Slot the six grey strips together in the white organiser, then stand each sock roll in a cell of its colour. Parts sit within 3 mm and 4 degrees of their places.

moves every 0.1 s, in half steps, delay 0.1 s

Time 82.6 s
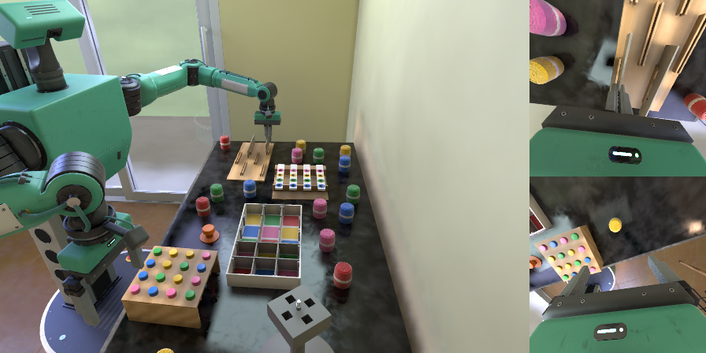C531 R432614349499600500474499403110e345573318 L494655593500600500401500512002e410589629

Re503502500 L499454441500482500500e526492488
L499476417500472500500e539492482
L500488401500466500500
L497498394500466500500
L498500391500466500500
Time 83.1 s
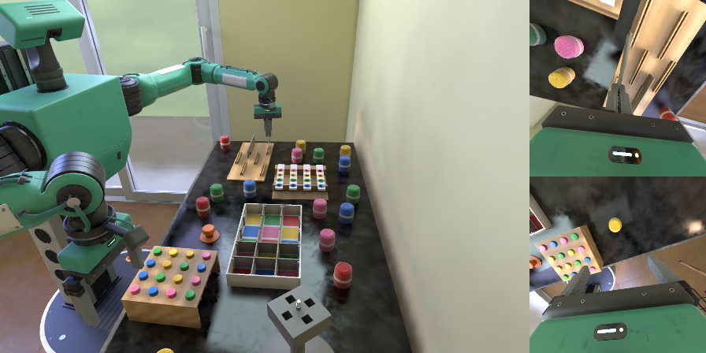C531 R432614349499600500474499403110e345573318 L494645574500600500400500492002e417587625

L496498389500466500500
L498496391498466501500e566500452
L498498391498466501500e567498446
L498498391500464500500
L498498391500466500500
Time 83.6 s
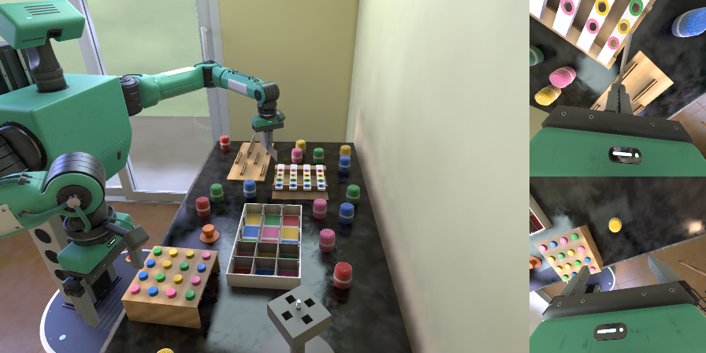C531 R432614349499600500474499403110e345573318 L495645544500600500408500461002e434588614

L499496390499466498500
L499498392499466498500
L498498391500466500500e560498422
L499498392500466500500
L499498392500464500500
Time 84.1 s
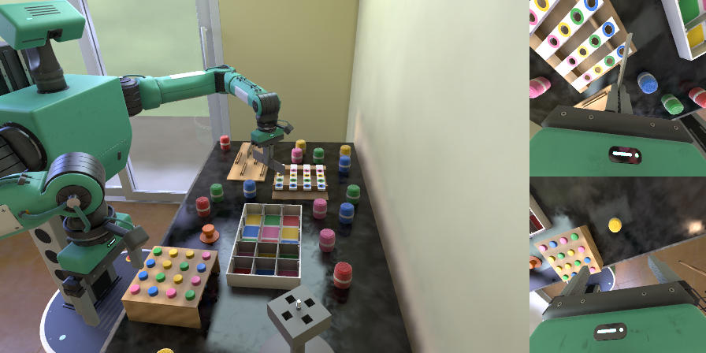C531 R432614348499600500474499403110e345574318 L495645517500600500423500436002e452589595

L499498392497466500500
L499498392499466498500
L497498394500466500500e537500404
L498498391500466500500e532498401
L499498392499466498500e526500400
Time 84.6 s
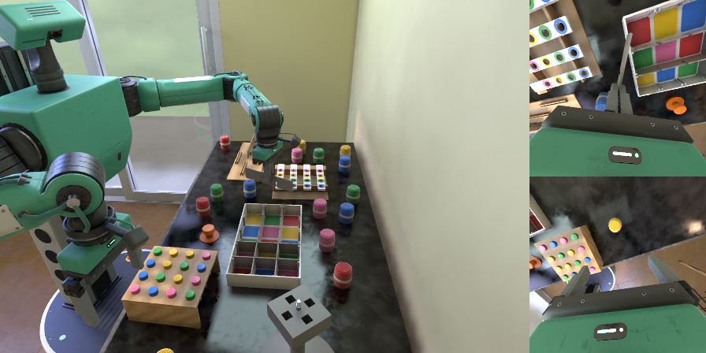C531 R432614348499600500474500403110e345573318 L496645483500600501451500413002e464590570

L498498395499466498500e521502396
L499498400499466498500e515500401
L499498407499468498500
L498504430499472498500
L499512454499482498500
